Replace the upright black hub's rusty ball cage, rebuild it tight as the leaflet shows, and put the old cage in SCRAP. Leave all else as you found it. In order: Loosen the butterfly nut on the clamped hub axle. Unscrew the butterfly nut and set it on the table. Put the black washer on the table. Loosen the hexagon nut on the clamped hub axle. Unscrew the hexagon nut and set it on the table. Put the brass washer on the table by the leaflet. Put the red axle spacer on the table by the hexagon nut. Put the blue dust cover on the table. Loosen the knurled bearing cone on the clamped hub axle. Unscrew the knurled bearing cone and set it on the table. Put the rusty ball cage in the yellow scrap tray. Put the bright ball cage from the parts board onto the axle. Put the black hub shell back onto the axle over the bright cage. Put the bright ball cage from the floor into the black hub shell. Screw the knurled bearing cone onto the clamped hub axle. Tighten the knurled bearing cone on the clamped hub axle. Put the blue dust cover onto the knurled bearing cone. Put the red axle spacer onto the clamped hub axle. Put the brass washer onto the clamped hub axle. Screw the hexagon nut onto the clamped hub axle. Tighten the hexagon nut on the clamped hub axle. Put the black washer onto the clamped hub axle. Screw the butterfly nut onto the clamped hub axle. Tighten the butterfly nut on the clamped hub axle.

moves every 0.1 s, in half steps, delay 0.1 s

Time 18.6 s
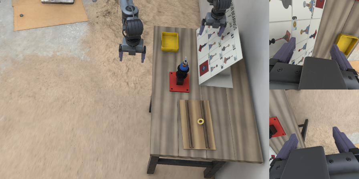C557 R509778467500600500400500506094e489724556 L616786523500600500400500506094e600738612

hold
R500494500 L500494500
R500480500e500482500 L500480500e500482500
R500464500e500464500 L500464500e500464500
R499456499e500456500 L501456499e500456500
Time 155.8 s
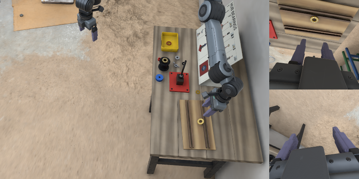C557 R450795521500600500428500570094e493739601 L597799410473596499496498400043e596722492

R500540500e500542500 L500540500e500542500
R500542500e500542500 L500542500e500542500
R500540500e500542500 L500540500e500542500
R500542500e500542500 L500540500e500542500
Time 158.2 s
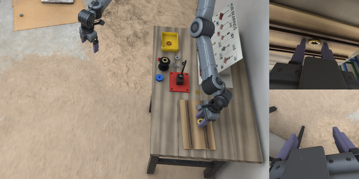C557 R450817521500600500428500570094e493763601 L597829411471595492508494401043e593750496

L497500500500500500460
L499502501500500500460
L500502500500500500461
hold
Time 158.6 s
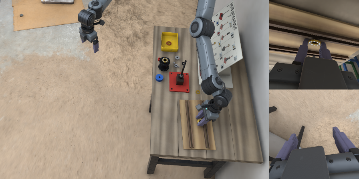C557 R450817521500600500428500570094e493763601 L597829411471595492508494401032e592750496

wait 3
L500500500
R500494500e500494500 L500494500e500496503
R500482500e500482500 L500484500e500484503
R500472500e500470500 L500472500e500470500
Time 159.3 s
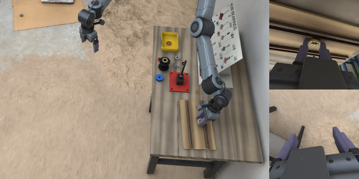C557 R450816522500600500428500570094e493763601 L597828411471595492508494401032e592749496

R500464500e500462500 L500462500e500460500
R500456500e500458500 L500454500e499458501
R500446500e500458500 L500446500e499458501
R500448500e500458500 L500450500e499460501
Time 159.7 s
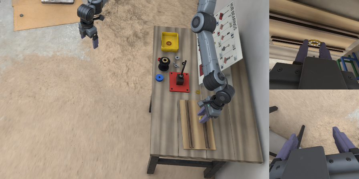C557 R450807522500600500428500570094e493755601 L597819411471595492508494401032e592742496

R500456500e500458500 L500456500e500458500
R500460500e500458500 L500460500e500458500
R500460500e500458500 L501458499e500458500
R500458500e500458500 L500458500e500458500
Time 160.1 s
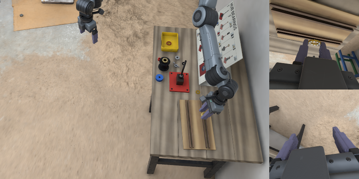C557 R450797522500600500428500570094e493746601 L597809411471595492508494401032e592733496

R500460500e500458500 L500460500e500458500
R500460500e500458500 L500460500e500458500
R500460500e500458500 L500458500e500458500
R500458500e500458500 L500458500e500458500
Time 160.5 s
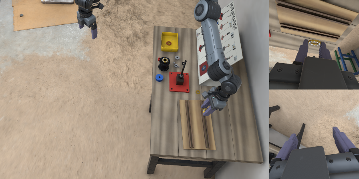C557 R450788522500600500428500570094e493737601 L597800411471595492508494401032e592724496

R500460500e500458500 L500460500e500458500
R500458500e500458500 L500460500e500458500
R500458500e500458500 L500458500e500458500
R500460500e500458500 L500460500e500458500
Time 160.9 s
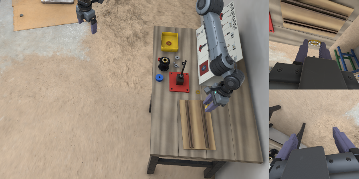C557 R450778521500600500428500570094e493725601 L597789411471595492508494401032e592712496

R500460500e500458500 L500458500e500458500
R500460500e500458500 L500458500e499458499
R500464500e500460500 L500464500e500458497
R500474500e500462500 L500474500e503458497
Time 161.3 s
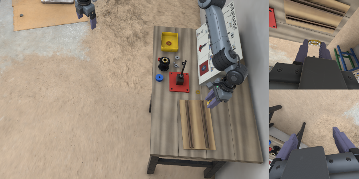C557 R450770521500600500428500570094e493718601 L597781411471595492508494401032e592705496

R500486500e500476500 L500486500e501474499
hold
hold
L500498500
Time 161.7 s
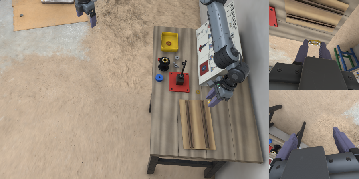C557 R450767521500600500428500570094e493713601 L597779411471595492508494401032e593699496

hold
R500498500
L498500507
L492500524
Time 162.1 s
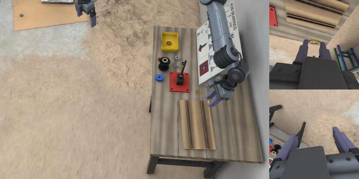C557 R450767521500600500428500570094e493713601 L597779411471595492508494401032e593699496

L484500548500502503500
L474500574501508507500
L467500594504514513500
L463500601505518517500
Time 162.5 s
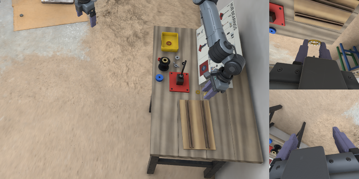C557 R450767521500600500428500570094e493713601 L593779423467594493504494400032e587708506

L464500602505522520500
L463498603505524520500
L463500603506524521500
L464500602508524520500
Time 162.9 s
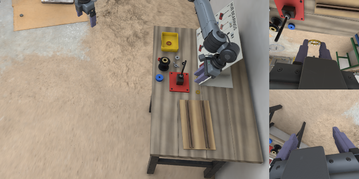C557 R450767522500600500428500570094e493713601 L584778449452588503487497401032e584720527

L469500595509522519500
L472502587507518516500
L476502571505514511500
L481502556505512509500
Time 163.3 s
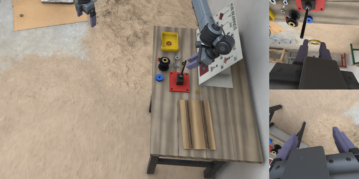C557 R450767522500600500428500570094e493713601 L577779467444581515474499403032e583724541

L486502541504508507500
L491504528503504506500
L495504515
L500502506500502500500
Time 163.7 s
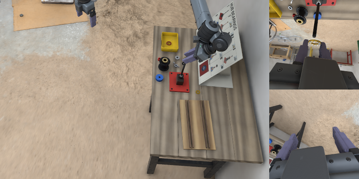C557 R450767522500600500428500570094e493713601 L575779474441579518470500405032e582725545

hold
L500500500
hold
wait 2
L500508500
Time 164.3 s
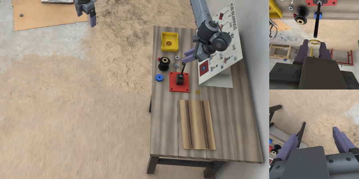C557 R450767521500600500428500570094e493713601 L575780474442579519469500405032e582725545

L500516500
L500522500
L500530500
L500548500
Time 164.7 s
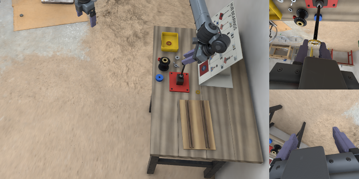C557 R450767521500600500428500570094e493713601 L575784474442579519469500405032e581724545

L500566500
L501576499
L501578499
L500572500
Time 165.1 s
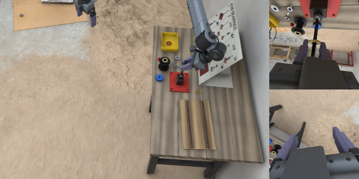C557 R450767521500600500428500570094e493713601 L575798474441579519469500405032e578722539

L500564500
L500552500
L501540499
L500526500
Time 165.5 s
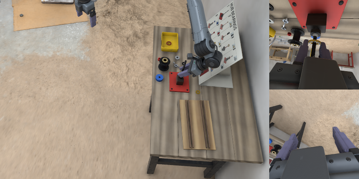C557 R450767521500600500428500570094e493713601 L575811474441579519469500405031e578719531

L500516500
hold
hold
hold
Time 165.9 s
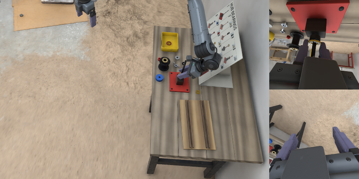C557 R450767521500600500428500570094e493713601 L575814474442579519469500405031e579719529

L500500500500500500515
hold
hold
hold
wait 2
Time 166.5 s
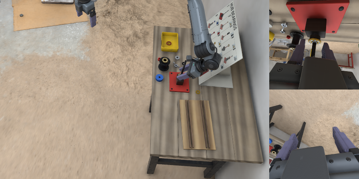C557 R450767521500600500428500570094e493713601 L575815474442579519469500405046e579719529

L501498499
L510486496
L524470494
L537448490499504496500
L546428487496508490511
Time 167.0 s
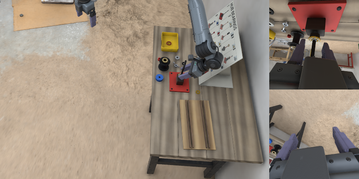C557 R450767521500600500428500570094e493713601 L578811473442579519469500405046e579720530

L540414490492516480500
L526410495490524471500
L497414511486530467500
L475424529481532465500
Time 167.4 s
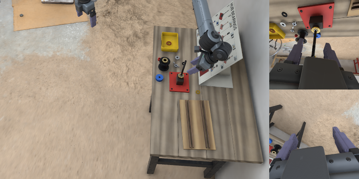C557 R450767521500600500428500570094e493713601 L586793471456588520459500409057e586725541

L455448548478532465500
L440470559477532467500
L431492564475530471500
L431508564477526475500
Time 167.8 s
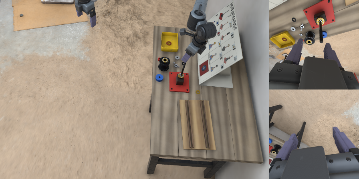C557 R450767521500600500428500570094e493713601 L577781480486598512438500421057e604729558

L434530562485518484500
L440550556492510494500
L450570544496504498500
L464582534
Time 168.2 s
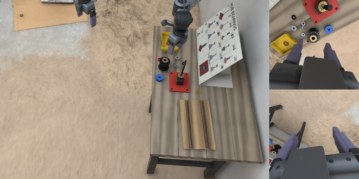C557 R450767521500600500428500570094e493713601 L563787493500600500428500431057e613728563

L477580519
L487572512
L494560505
L497548503
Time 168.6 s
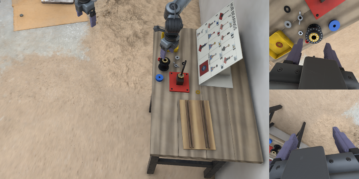C557 R450767521500600500428500570094e493713601 L557804498500600500427500431057e601728570

L500534500
L500520500
L500508500
hold
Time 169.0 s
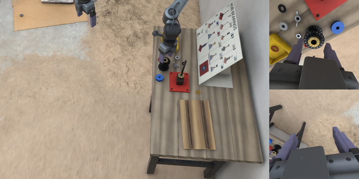C557 R450767521500600500428500570094e493713601 L557812499500600500427500431057e595727572

hold
hold
L501512499
L501524499e499500493
L499524499e502500493
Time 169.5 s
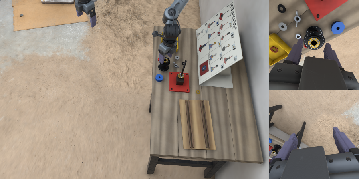C557 R450767521500600500428500570094e493713601 L557814499500600500427500431057e595727572

L500518500e503500494
hold
L500502500
hold
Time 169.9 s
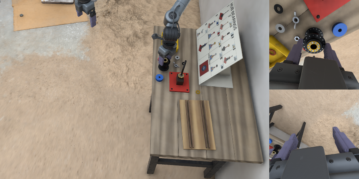C557 R450767521500600500428500570094e493713601 L557818499500600500427500431057e595727571

L500500500500500500460
L500500500500502500460
L500500500500502500460
hold
hold
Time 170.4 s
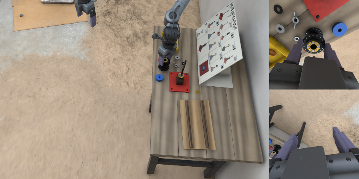C557 R450767521500600500428500570094e493713601 L557818499500600500427500432057e595727571

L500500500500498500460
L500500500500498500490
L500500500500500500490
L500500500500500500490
